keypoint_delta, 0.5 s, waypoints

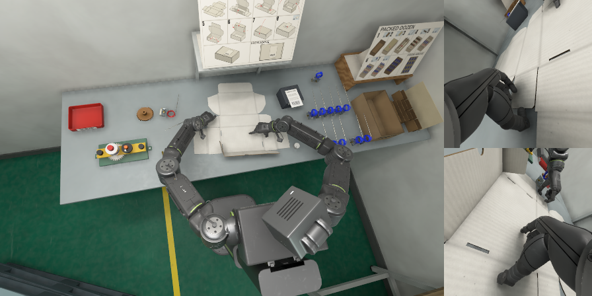R 323 1123 429, 2 100 0, -99 2 15, 60, tips 14 -9 102, 12 91 103, 5 37 62, -8 34 56, -18 32 50. L 31 1132 503, 4 97 22, -76 17 -63, 19, tips 12 -17 91, 14 -61 91, 5 -36 62, -9 -34 55, -18 -33 50. Base. Camera 1133, 9 95 29, 100 -9 0

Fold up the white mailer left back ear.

R499511500500498499509500498t502502500i502501499m500500500r500500500l501500500 L505495502505499502498501497t505499501i500500500m500500500r500500500l500500500 B500500500
